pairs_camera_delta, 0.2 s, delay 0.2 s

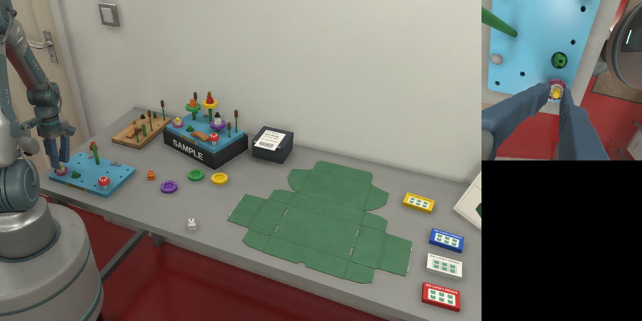R -615 11 1456, -4 87 49, -43 43 -80, 21. Base. Camera 901, -1 -82 -57

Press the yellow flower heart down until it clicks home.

position x=+4 y=-24 z=-6 rotation rx=+4.4 ry=+1.2 rz=-1.7 | base forward=+0 left=+0 turn_left=+0.0
